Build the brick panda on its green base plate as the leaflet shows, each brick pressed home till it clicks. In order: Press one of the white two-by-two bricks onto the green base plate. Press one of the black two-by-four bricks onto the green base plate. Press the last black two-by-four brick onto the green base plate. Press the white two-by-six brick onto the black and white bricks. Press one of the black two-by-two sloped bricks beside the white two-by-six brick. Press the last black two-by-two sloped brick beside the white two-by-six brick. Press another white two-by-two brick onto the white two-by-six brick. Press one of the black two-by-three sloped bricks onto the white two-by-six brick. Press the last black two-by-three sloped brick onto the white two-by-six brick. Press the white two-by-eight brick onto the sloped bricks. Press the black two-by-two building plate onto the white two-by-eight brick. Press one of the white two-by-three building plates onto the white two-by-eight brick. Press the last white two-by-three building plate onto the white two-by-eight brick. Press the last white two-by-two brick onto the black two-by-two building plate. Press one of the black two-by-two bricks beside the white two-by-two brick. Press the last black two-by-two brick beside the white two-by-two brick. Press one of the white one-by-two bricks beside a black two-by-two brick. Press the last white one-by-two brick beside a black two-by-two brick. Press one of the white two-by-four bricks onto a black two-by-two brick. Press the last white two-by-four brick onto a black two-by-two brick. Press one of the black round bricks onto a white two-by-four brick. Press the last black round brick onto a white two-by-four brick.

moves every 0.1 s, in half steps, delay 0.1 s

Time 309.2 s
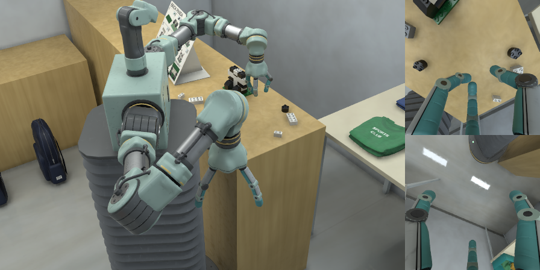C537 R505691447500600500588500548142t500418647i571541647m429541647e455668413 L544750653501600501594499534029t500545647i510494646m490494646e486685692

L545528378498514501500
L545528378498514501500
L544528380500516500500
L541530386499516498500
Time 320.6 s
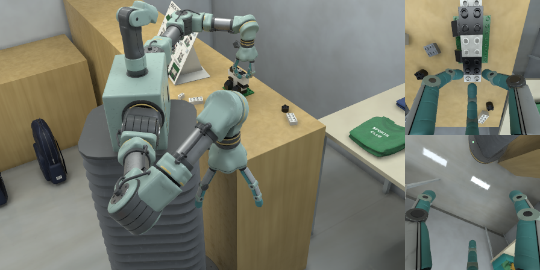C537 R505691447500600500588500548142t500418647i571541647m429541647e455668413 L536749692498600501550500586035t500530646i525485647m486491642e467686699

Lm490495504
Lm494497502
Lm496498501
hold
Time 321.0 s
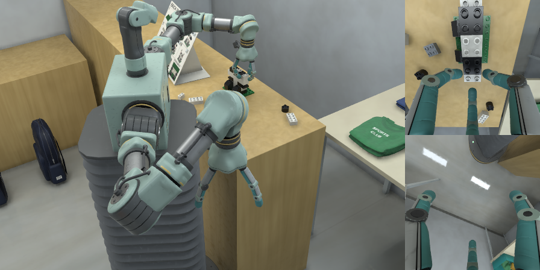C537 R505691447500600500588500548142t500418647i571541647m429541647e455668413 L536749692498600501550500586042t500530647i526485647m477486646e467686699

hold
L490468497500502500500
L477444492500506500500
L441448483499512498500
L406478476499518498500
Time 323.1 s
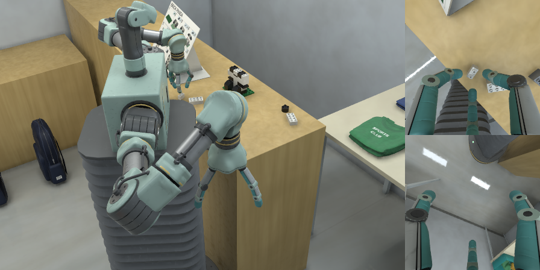C537 R505691447500600500588500548142t500418647i571541647m429541647e455668413 L460763695500600500590500543043t500530647i526485647m475486646e392686687

hold
hold
hold
L499512498
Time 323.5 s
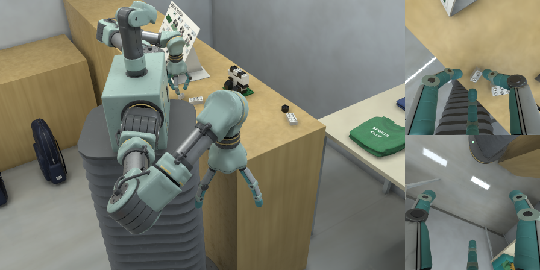C537 R505691447500600500588500548142t500418647i571541647m429541647e455668413 L458764695500600500591500542043t500530647i526485647m475486646e391686686

L499526498
L499534498
L497532500
L497522500
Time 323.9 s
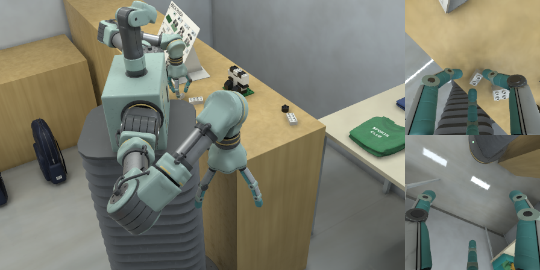C537 R505691447500600500588500548142t500418647i571541647m429541647e455668413 L458769695500600500591500542043t500530647i526485647m475486646e392688686

hold
hold
hold
Lt500496500i496502500m503502500
Lt500491500i493504500m506503500
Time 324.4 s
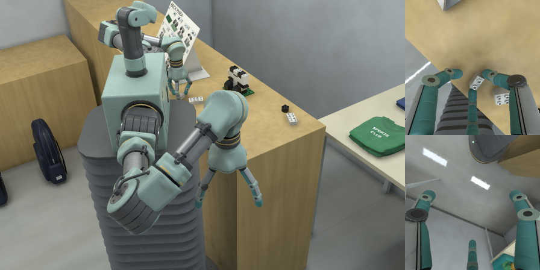C537 R505691447500600500588500548142t500418647i571541647m429541647e455668413 L458771695500600500591500542043t500530647i526485647m475486646e393689687

Lt500496499i494504498m505503499
Lt500491497i488507495m512507495
Lt500486494i483510491m519512490
Lt500485493i485509492m518513490
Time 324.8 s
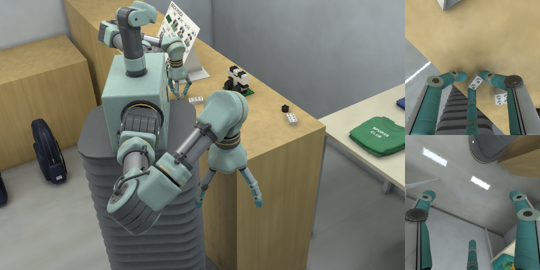C537 R505691447500600500588500548142t500418647i571541647m429541647e455668413 L458771695500600500591500542028t500525646i515491644m481486646e393689687

Lt500483493i489506494m515516491
Li495503498m512518492
Lm512519492
Lt500489496i501499501m506516495
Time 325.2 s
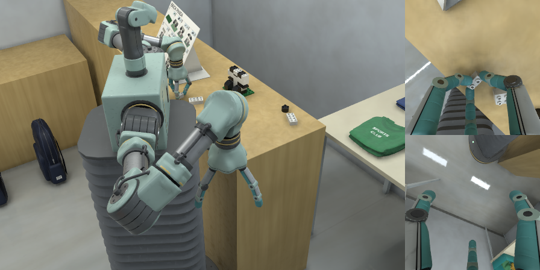C537 R505691447500600500588500548142t500418647i571541647m429541647e455668413 L458771695500600500591500542020t500523646i508496640m484485645e393689687

Lm506517495
Lt500488495
L498492501i498501499
L503464500500504500500
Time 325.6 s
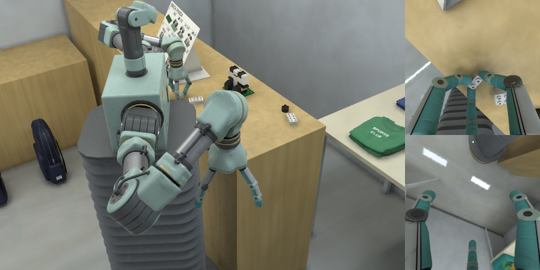C537 R505691447500600500588500548142t500418647i571541647m429541647e455668413 L458771695500600500591500542022t500524646i508495641m482486646e393689687

L513432501500506500500t500486494m510516493e502476503
Re500500500 L540410501500512500500m510517492e525472517
Re500500500 L571410503500516500500i498501499e555476532
L601428503500520500500t500485494i497502499m511518492e592484549
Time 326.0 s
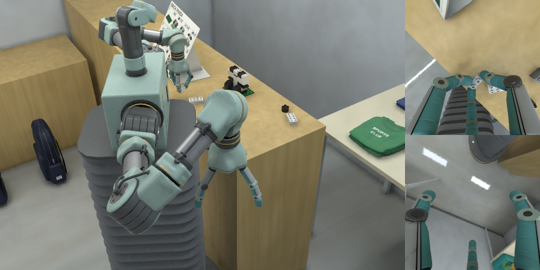C537 R505691447500600500588500548142t500418647i571541647m429541647e455667413 L462760695500600500592500538021t500524646i507496640m481487646e393685687

L619446508500522500500t500484493i496503498m513519490e613490554
L628456516500522500500t500483493m513520490e619498552
L628460523500522500500m514520489e623502544
L625460536500522500500
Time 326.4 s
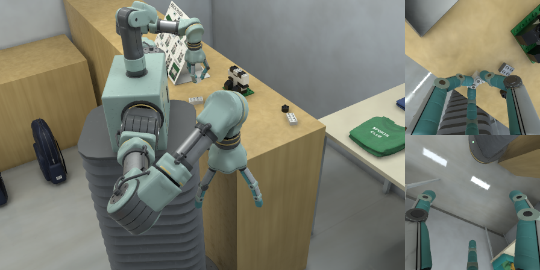C537 R505691447500600500588500548142t500418647i571541647m429541647e455668413 L482751697500600500597500526020t500524646i506497640m481487646e410683696

L618460548500522500500
L611460561500522500500
L603462571500522500500i497501498m513521489
L594466572502520499500
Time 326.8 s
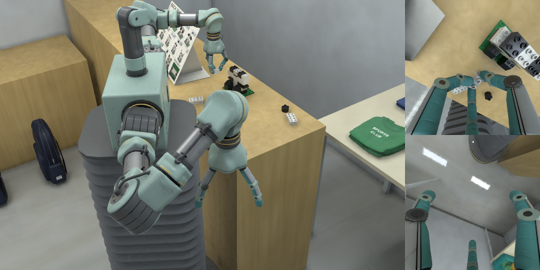C537 R505691447500600500588500548142t500418647i571541647m429541647e455668413 L503744706499600500599501513020t500524646i506497640m481487646e431683701

L582474569502518499500
L564488555502514499500
L545502542502510499500i499501499
L524508522
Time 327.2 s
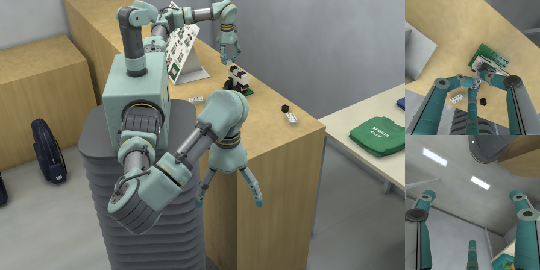C537 R505691447500600500588500548142t500418647i571541647m429541647e455668413 L517741717499600499600501503019t500524647i505497639m480488646e447685702

L510504510
Li499500500m513521489
hold
hold
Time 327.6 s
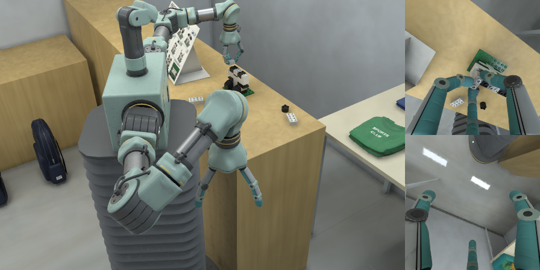C537 R505691447500600500588500548142t500418647i571541647m429541647e455668413 L519742719500600500600500502020t500525647i505497639m480488646e451686702

L498500497500496497500
L496504495500494497500i501500500m514521489
L495516496500494497500
L496524498
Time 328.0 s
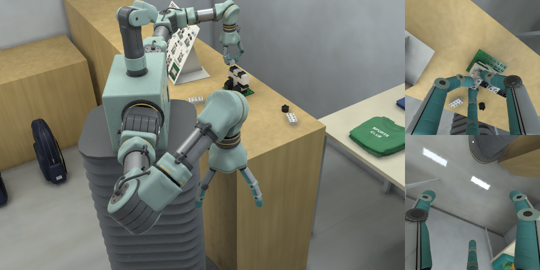C537 R505691447500600500588500548142t500418647i571541647m429541647e455668413 L519743719501600500600499504020t500525647i505497639m480488646e451686702

L497524500
L498518497i497502498m514520489
L499512498
L498508497i498500499
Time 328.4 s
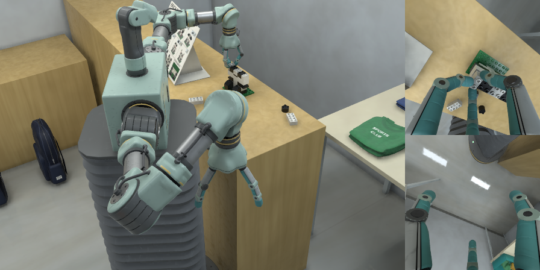C537 R505691447500600500588500548142t500418647i571541647m429541647e455668413 L519747719501600500600499505019t500525647i505497639m480488646e450686702

hold
hold
Li500500501m514521489
hold
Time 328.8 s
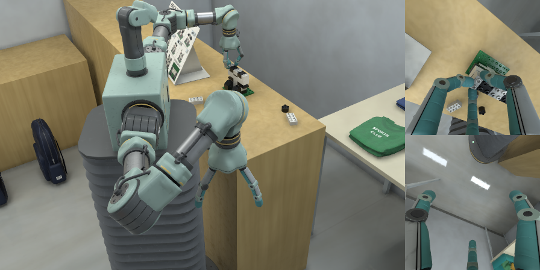C537 R505691447500600500588500548142t500418647i571541647m429541647e455668413 L519748719501600500600499505019t500525647i504497638m480488646e450686702

hold
L499504498
L497508500
L497514500
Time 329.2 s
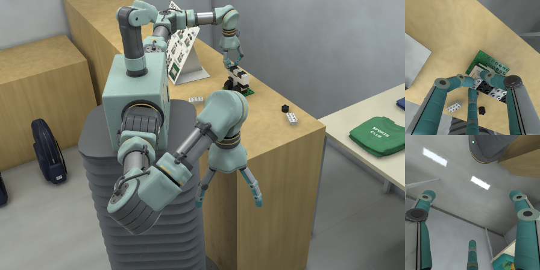C537 R505691447500600500588500548142t500418647i571541647m429541647e455668413 L519748719501600500600499505019t500525647i504497639m480488646e450686702

L497514500501500502500
L497512500
L497510500
L499506498498500501500
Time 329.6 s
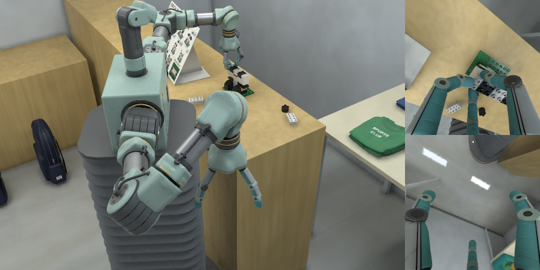C537 R505691447500600500588500548142t500418647i571541647m429541647e455668413 L519749719501600501600499505019t500525647i504497639m480489646e450686702

L499500498
hold
L499500498500500500500
hold
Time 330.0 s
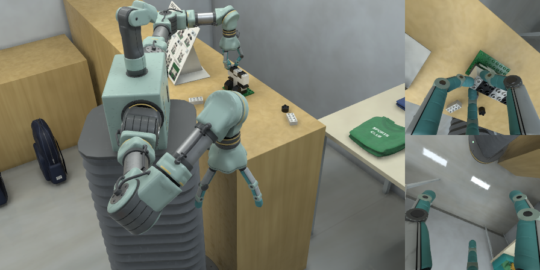C537 R505691447500600500588500548142t500418647i571541647m429541647e455668413 L519749719501600500600499505019t500525647i504497639m480488646e450687702

hold
L499498498
hold
hold
hold
L497498500
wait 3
Li501501500m515518489
Lt500492497m507508496
Lt500501500i500499500m500500501
Lt500502500i501499500m499500500
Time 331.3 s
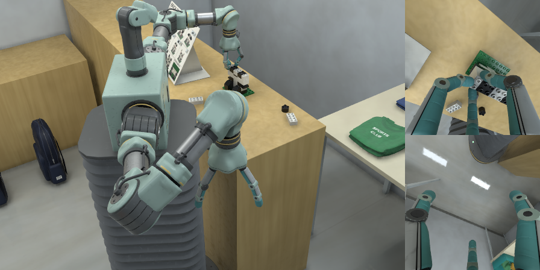C537 R505691447500600500588500548142t500418647i571541647m429541647e455668413 L519749719501600500600499505021t500526647i505497639m480488646e450686702

Lt500503500i503498501m498499500
L499498498t500503500i504498501m497499500
Lt500504500i511494504m495498500
Li514492505
Lt500500499i514492505m498499500
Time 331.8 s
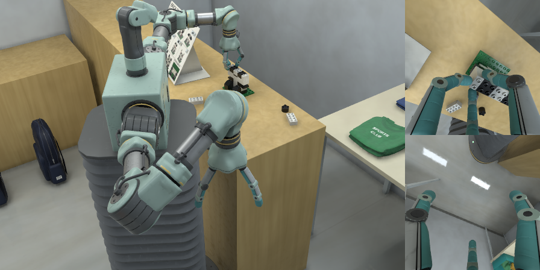C537 R505691447500600500588500548142t500418647i571541647m429541647e455668413 L519749719501600500600499505029t500530647i509495640m476486647e450686702

Lt500499500i510494504
hold
Li503498501
Li502499501
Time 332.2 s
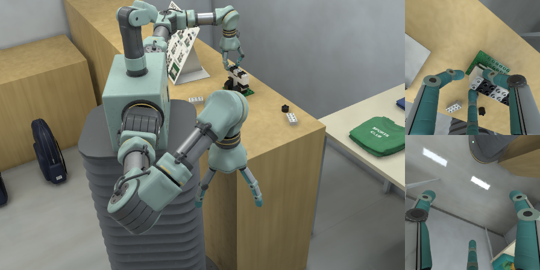C537 R505691447500600500588500548142t500418647i571541647m429541647e455668413 L519749719501600500600499505042t500530647i523486646m474485647e450686702

hold
hold
L492470496500492500500
L483448487500482500500
L460450465500462500500
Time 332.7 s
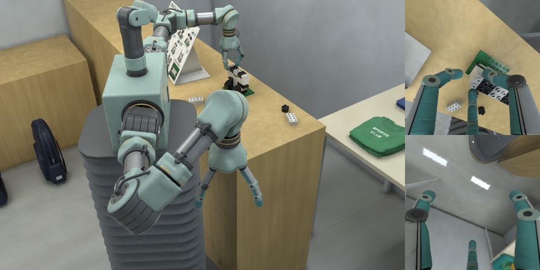C537 R505691447500600500588500548142t500418647i571541647m429541647e455668413 L519747718501600500600499507043t500530647i525485647m474485647e450686702

L438476439500444500500
L418504421500426500500
L413522414498416501500
L413530414497410500500
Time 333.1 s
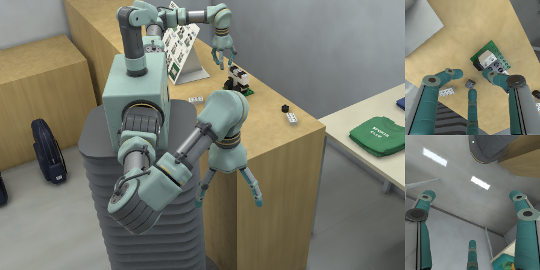C537 R505691447500600500588500548142t500418647i571541647m429541647e455668413 L507744707501600501589498545043t500530647i525485647m474485647e436683702

L416532415497408500500e427500491
L416532415497406500500
L416532415497406500500
L415536416497408500500
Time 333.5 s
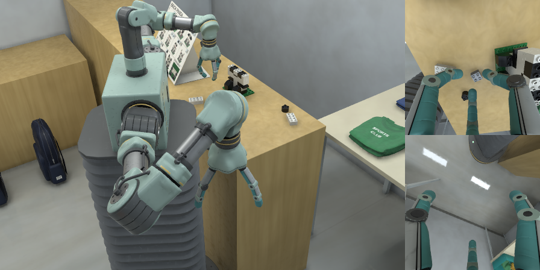C537 R505691447500600500588500548142t500418647i571541647m429541647e455668413 L493750692501600501553499585043t500530647i525485647m474485647e423683700

L417538419498410501500
Re500500500 L430546430498416501500e453518487
L446552445497426500500
L465554466497442500500
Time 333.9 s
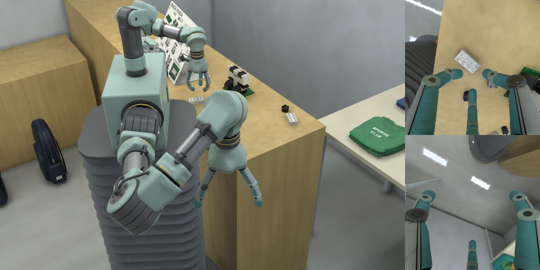C537 R505691447500600500588500548142t500418647i571541647m429541647e455668413 L481756681500600501511499599043t500530647i525485647m474485647e415684698

L480548482497458500500
L491532494498476501500
L496514498
hold
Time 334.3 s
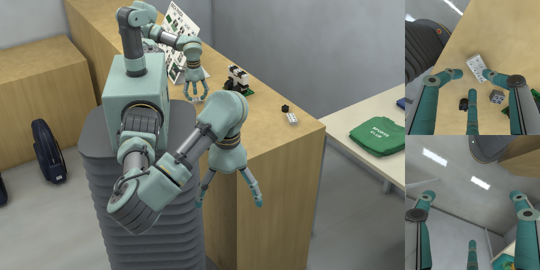C537 R505691447500600500588500548142t500418647i571541647m429541647e455668413 L478764678500600500487500599043t500530647i525485647m474485647e413687697

hold
Lt500511500i491505500m509505500
Lt500515500i491505502m509505502
Li491505501m509505501
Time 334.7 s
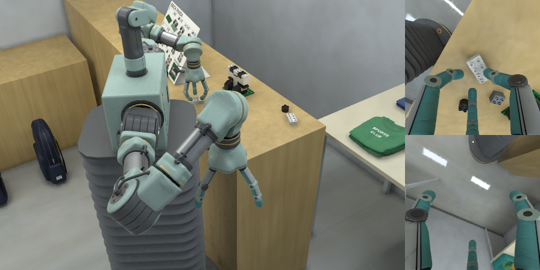C537 R505691447500600500588500548142t500418647i571541647m429541647e455668413 L478764678500600500487500599042t500536647i522487647m478487647e413687697

Li490506499m510506499
hold
hold
hold
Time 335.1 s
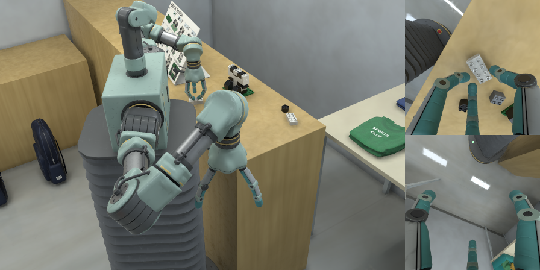C537 R505691447500600500588500548142t500418647i571541647m429541647e455668413 L478764678500600500487500599031t500545647i511494647m488493647e413687697

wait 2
L499514498
L500530500
L500542500
L498540501
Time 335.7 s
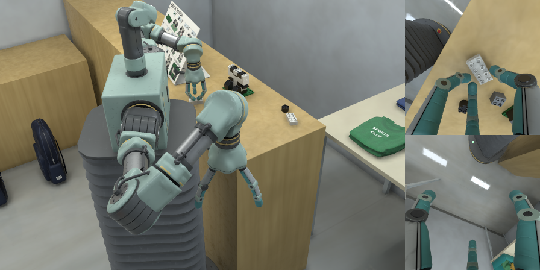C537 R505691447500600500588500548142t500418647i571541647m429541647e455668413 L478766677500600500487500599030t500545647i510494647m490494647e414687697

L497526500
hold
hold
hold
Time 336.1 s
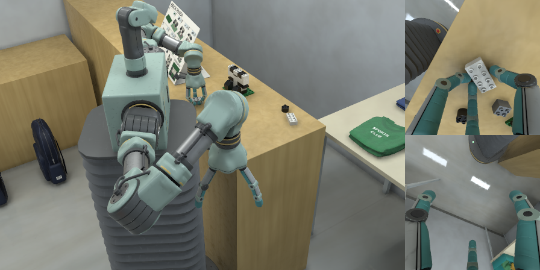C537 R505691447500600500588500548142t500418647i571541647m429541647e455668413 L478772678499600500487500599030t500545647i510494647m490494647e416688698

Lt500496500
Lt500488500
Lt500488500
Lt500494500i499500500
